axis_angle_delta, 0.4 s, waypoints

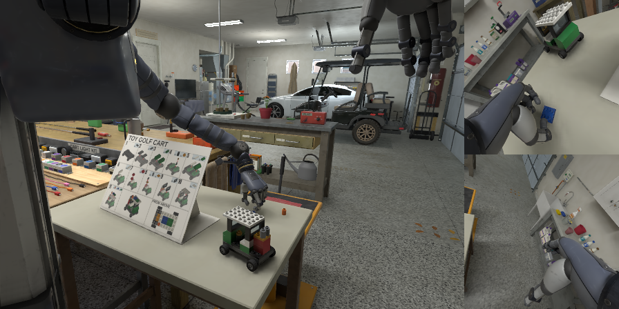R 443 -316 485, 0 0 -100, 100 0 0, 96, tips 15 -12 123, 21 106 124, 4 106 125, -13 107 122, -28 104 102. L 512 201 23, 0 0 -100, -16 99 0, 18, tips 17 -23 107, 17 -70 107, 6 -43 74, -10 -41 66, -22 -39 60. Base. Camera 83 -595 458, 39 89 -25, 92 -40 1

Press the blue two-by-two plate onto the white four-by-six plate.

right position: 0.0 0.0 0.0
left position: -0.1 0.0 -0.7; rotation: 0.24 -0.69 -0.69 0.4; gripper: 1.9; thumb: 0.0 0.0 0.0; index: 0.0 0.0 0.0; middle: 0.0 -0.1 -0.1; ring: 0.0 0.0 0.0; little: 0.1 0.0 -0.1
base: 0.0 0.0 0.0
